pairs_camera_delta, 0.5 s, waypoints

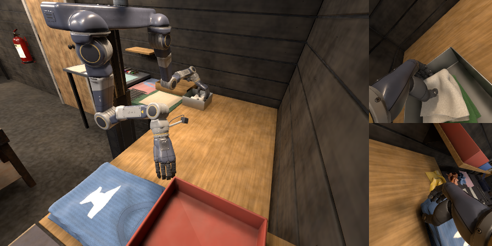R -63 187 672, -5 83 56, 31 54 -78, 45, tips 15 17 124, 21 77 125, 4 77 125, -12 77 122, -28 79 109. L 157 -218 1430, 6 86 51, -89 -19 42, 32, tips 15 -22 125, 21 -70 125, 4 -70 125, -13 -70 122, -28 -72 109. Base. Camera 1469, 5 -83 -55

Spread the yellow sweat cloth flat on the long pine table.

R: position x=+0 y=+0 z=+0 rotation rx=+0.1 ry=+0.0 rz=+0.0 grip=-1 thumb thumb_x=+0 thumb_y=+1 thumb_z=+0 index index_x=+0 index_y=-2 index_z=+0 middle middle_x=+0 middle_y=+0 middle_z=+0 ring ring_x=+0 ring_y=+0 ring_z=+0 little little_x=+0 little_y=+0 little_z=+0 | L: position x=+4 y=-15 z=-12 rotation rx=-0.2 ry=+0.2 rz=-0.3 grip=+10 thumb thumb_x=+0 thumb_y=+4 thumb_z=+0 index index_x=+0 index_y=-5 index_z=+0 middle middle_x=+0 middle_y=-6 middle_z=+0 ring ring_x=+0 ring_y=-7 ring_z=+0 little little_x=+0 little_y=-6 little_z=+0 | base forward=+0 left=+0 turn_left=+0.0
